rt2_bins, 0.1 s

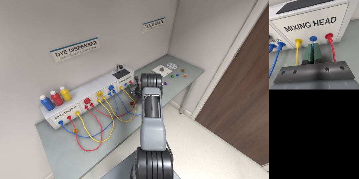R 626 -300 55, 95 8 -30, 9 -100 0, 6. Base. Camera 5 117 747, 57 -43 -70, -60 -80 0

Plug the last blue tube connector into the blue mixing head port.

0 130 129 129 127 133 132 255 128 128 128
